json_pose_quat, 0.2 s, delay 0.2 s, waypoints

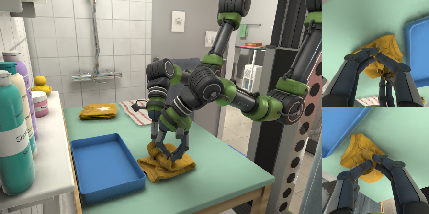R 612 84 872, 0 5 -100, -56 -83 -4, 0, tips 0 -14 143, 12 1 146, -12 2 146. L 607 182 874, 1 -5 -100, 91 -42 3, 0, tips 0 9 144, 12 -3 146, -12 -4 147. Base. Camera 895 693 1238, -41 -85 -34, -91 42 3
{"right": {"position": [0.612, 0.084, 0.872], "rotation": [0.025, -0.956, 0.292, 0.010], "gripper": 0.000, "thumb": [0.000, -0.014, 0.143], "index": [0.012, 0.001, 0.146], "middle": [-0.012, 0.002, 0.146]}, "left": {"position": [0.607, 0.182, 0.874], "rotation": [0.024, 0.841, 0.540, -0.011], "gripper": 0.000, "thumb": [0.000, 0.009, 0.144], "index": [0.012, -0.003, 0.146], "middle": [-0.012, -0.004, 0.147]}, "base": [0.000, 0.000, 0.000]}

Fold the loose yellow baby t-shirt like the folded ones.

{"right": {"position": [0.565, 0.078, 0.892], "rotation": [0.022, -0.958, 0.286, 0.011], "thumb": [0.000, 0.014, 0.128], "index": [0.012, -0.021, 0.132], "middle": [-0.012, -0.022, 0.132]}, "left": {"position": [0.572, 0.177, 0.889], "rotation": [0.023, 0.844, 0.536, -0.012], "thumb": [0.000, -0.020, 0.126], "index": [0.012, 0.020, 0.132], "middle": [-0.012, 0.021, 0.132]}}
